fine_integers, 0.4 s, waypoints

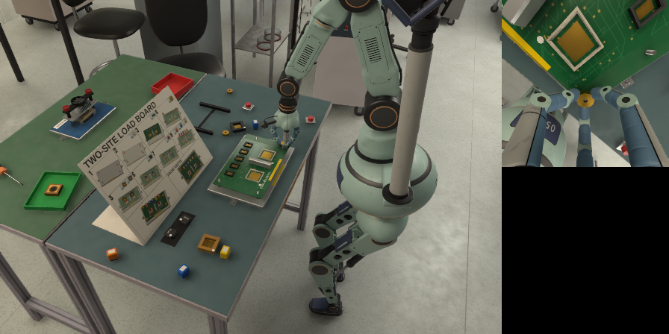R 275 -7 49, 0 0 -100, 17 -98 0, 19, tips 0 -17 145, 16 8 146, -16 7 146. Base. Camera 161 1122 987, 15 -71 -68, -98 -21 1
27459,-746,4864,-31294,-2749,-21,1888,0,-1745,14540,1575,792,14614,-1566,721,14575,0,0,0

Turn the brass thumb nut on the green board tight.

27479,-835,4907,-29142,11744,-19,416,0,78,13547,-1032,-486,12914,821,-373,13078,0,-5,-1
